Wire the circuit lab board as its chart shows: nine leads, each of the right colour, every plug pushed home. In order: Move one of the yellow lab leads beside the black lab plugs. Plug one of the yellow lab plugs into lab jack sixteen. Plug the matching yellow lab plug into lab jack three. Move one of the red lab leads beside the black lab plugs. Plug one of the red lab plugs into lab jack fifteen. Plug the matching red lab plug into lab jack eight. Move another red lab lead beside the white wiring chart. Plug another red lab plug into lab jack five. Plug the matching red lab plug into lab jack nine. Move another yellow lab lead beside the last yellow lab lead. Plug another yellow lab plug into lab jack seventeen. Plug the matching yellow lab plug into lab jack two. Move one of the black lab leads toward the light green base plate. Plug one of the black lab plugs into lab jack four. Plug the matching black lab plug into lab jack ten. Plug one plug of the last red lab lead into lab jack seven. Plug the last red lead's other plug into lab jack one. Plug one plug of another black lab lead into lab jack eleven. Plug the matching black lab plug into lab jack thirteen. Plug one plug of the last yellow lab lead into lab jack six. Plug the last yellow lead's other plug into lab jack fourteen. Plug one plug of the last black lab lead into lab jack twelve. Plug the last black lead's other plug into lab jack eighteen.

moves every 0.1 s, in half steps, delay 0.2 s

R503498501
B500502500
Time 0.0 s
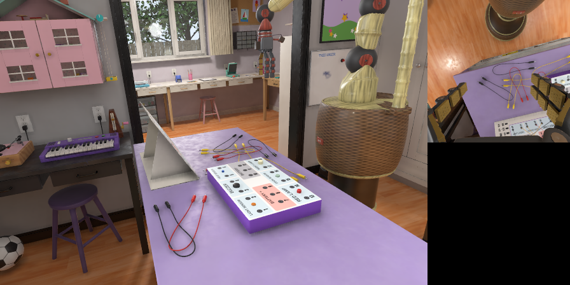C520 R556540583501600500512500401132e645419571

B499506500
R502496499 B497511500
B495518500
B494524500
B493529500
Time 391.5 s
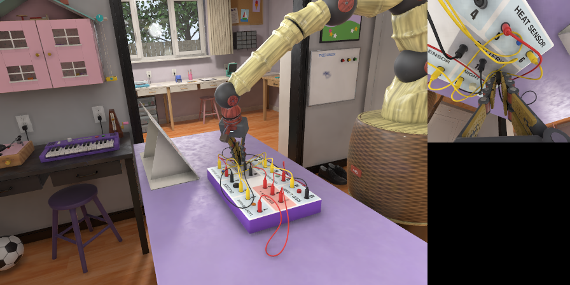C520 R515602486515592537409499541011e590478472

hold
hold
R503492501
R503480501
R503466501
R503454501
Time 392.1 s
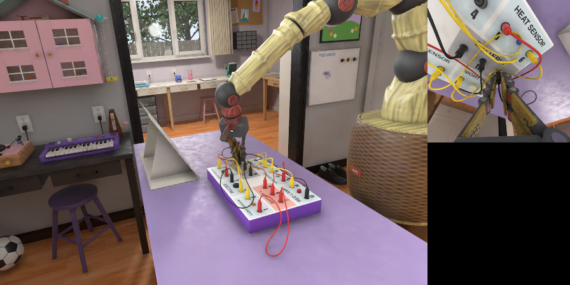C520 R515602486515592536409498541011e590478472

R504436502
R502422503
R501416502
R501420502
R501436502
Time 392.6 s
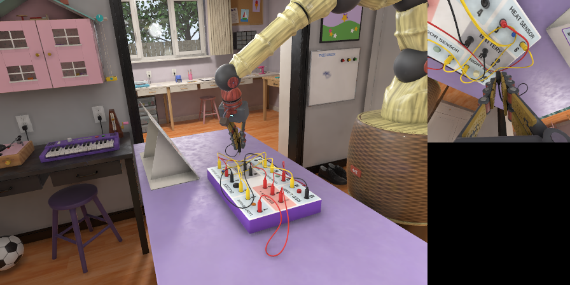C520 R516586486514592536409498541011e595470473

R501454502
R502478503
R501490502
hold
hold
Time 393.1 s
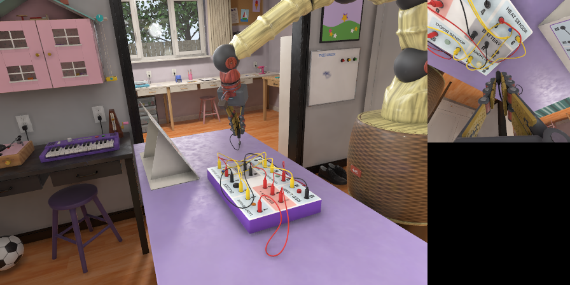C520 R515574486515592536409499541011e598463474

hold
R500526504
R499556507
R498580508
R493582508
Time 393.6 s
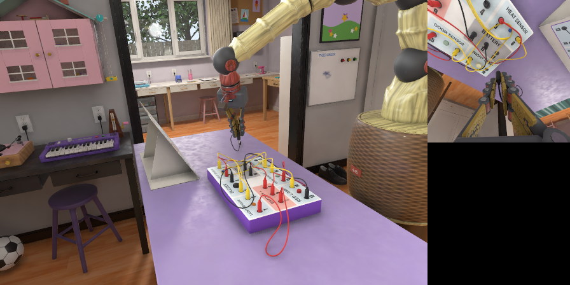C520 R515578486515592536409499541011e598464474

R498572508
R501552506
R502532503
R504520502
R503512501
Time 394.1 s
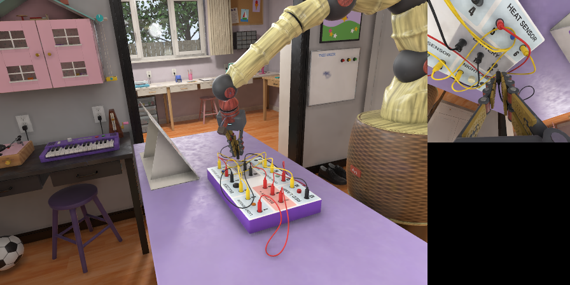C520 R514597488515592536409499541011e591474473

R501506502
R501502502
hold
hold
R501498502
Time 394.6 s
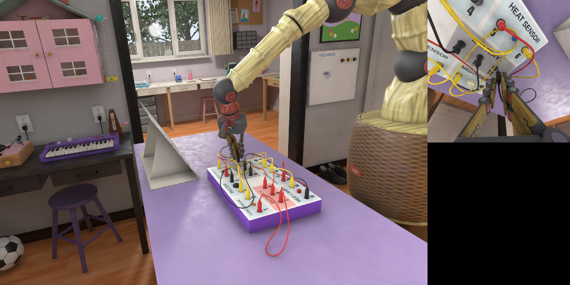C520 R514599488515592536409499541011e590476473

R502496499
R504496491
R506496483
R508496477
R507496475
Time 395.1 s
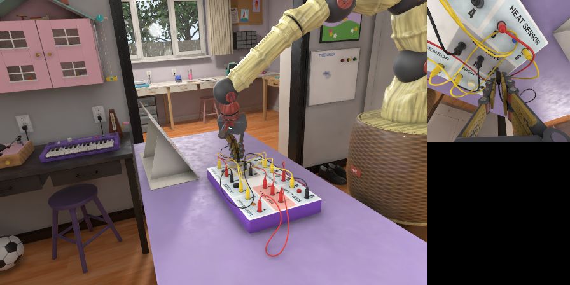C520 R514599486515592536409499541011e590476473

R507496475
R506496478
R504494491
R502492503
R502492520
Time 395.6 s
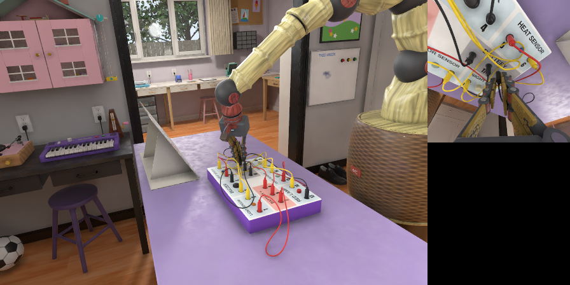C520 R515599480515592537409498541011e591475470

R502492531
R502494531
R502496524
hold
hold
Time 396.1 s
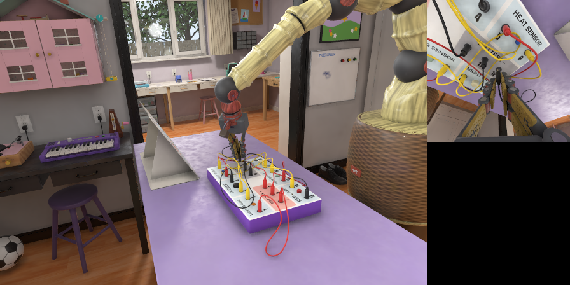C520 R515598485515592536409499541011e591474472

R503496501
hold
hold
hold
R502498503
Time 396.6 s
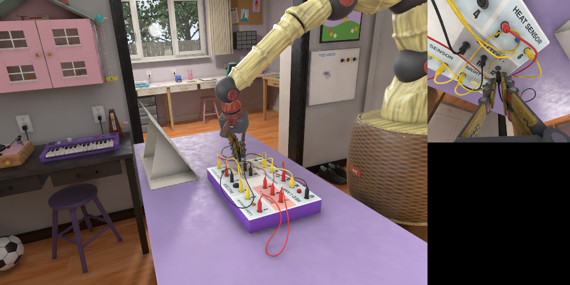C520 R515598486515592536409499541011e591474473

R501500502
R503504501502500499500
R504506502
R504506502
R504506502
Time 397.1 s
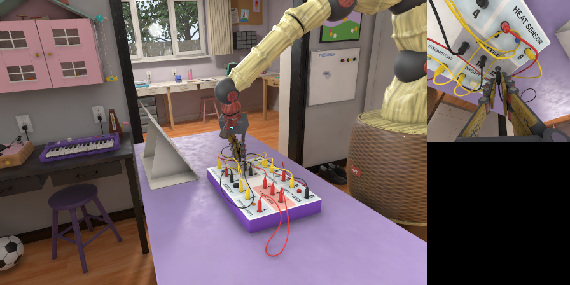C520 R516599486516592537409499541011e591475472

hold
Re504522502
R505500504500500500500
hold
hold
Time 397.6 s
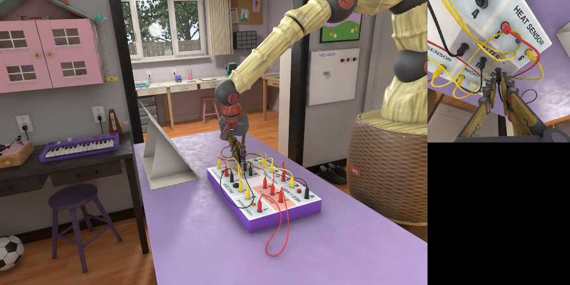C520 R515600486515592537409498541011e591476472

R504506502
R503514501
R503520501
R504520502
R504520502498500501500
